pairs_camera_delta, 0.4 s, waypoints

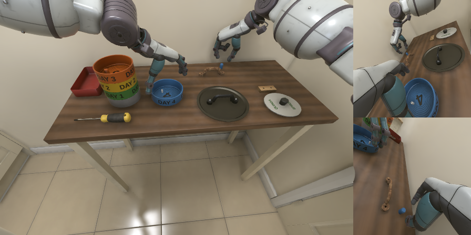R 236 -307 706, 8 51 86, -90 -34 28, 21, tips 21 29 153, 22 87 155, 9 55 93. L -36 -137 546, 0 64 77, -72 53 -44, 119, tips 21 30 142, 30 -146 143, 6 -146 144. Base. Camera 396, 0 -65 -76

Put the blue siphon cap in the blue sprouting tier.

R: position x=+0 y=+0 z=+0 grip=+1 thumb thumb_x=+0 thumb_y=+0 thumb_z=+0 index index_x=+0 index_y=+0 index_z=+0 middle middle_x=+0 middle_y=+0 middle_z=+0 | L: position x=-2 y=+16 z=+15 thumb thumb_x=+0 thumb_y=-1 thumb_z=+1 index index_x=+0 index_y=+1 index_z=+1 middle middle_x=+0 middle_y=+0 middle_z=+1 | base forward=+0 left=+0 turn_left=+0.0
